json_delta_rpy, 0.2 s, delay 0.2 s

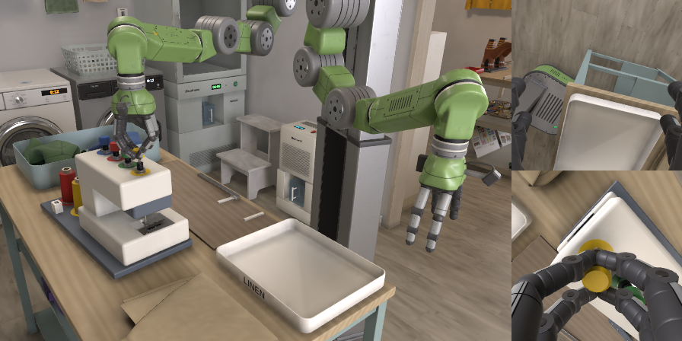R 559 174 1058, 0 0 -100, 94 -34 0, 0, tips 19 -6 146, 18 7 145, -18 7 145, -18 -6 145. L 47 587 998, 0 0 -100, 84 55 0, 126, tips 18 74 147, 18 -74 147, -18 -74 147, -18 74 147. Base. Camera 619 1169 1422, -31 -87 -39, -94 33 1

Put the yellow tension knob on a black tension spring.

{"right": {"position": {"x": -0.1, "y": -0.2, "z": -6.1}, "rotation": {"roll": 0.0, "pitch": 0.0, "yaw": -0.5}}}
